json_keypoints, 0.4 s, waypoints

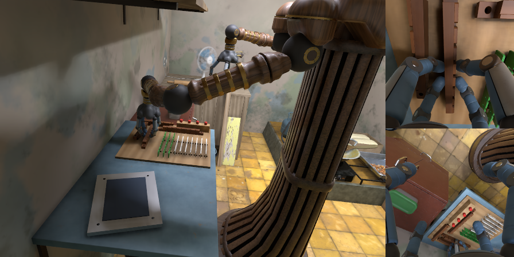R 372 -413 297, 0 0 -100, 0 100 0, 157, tips 0 -89 179, 89 0 179, 0 88 179, -88 0 179. L 720 14 40, 0 0 -100, -57 -82 0, 30, tips 0 26 178, 23 -1 178, 1 -23 177, -25 1 178. Base. Camera 262 1150 665, 17 -89 -43, -97 -22 8
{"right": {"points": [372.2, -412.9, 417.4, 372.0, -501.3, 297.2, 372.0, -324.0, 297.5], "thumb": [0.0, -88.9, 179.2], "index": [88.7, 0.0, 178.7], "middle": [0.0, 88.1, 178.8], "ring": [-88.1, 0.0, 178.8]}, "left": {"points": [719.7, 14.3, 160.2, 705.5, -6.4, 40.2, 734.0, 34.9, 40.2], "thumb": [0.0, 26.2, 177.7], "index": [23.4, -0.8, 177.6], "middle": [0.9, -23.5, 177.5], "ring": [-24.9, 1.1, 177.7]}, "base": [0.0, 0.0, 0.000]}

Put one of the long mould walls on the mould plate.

{"right": {"points": [371.9, -412.9, 417.4, 371.8, -501.5, 297.3, 371.9, -324.0, 297.5], "thumb": [0.0, -89.3, 179.6], "index": [89.1, 0.0, 178.7], "middle": [0.0, 88.4, 178.7], "ring": [-88.4, 0.0, 178.7]}, "left": {"points": [718.5, 39.8, 200.0, 708.6, 25.2, 80.0, 728.4, 54.5, 80.0], "thumb": [0.0, 22.0, 175.9], "index": [18.4, 1.2, 175.6], "middle": [-0.7, -17.6, 174.5], "ring": [-17.6, -0.6, 174.2]}, "base": [0.0, -0.1, 0.000]}
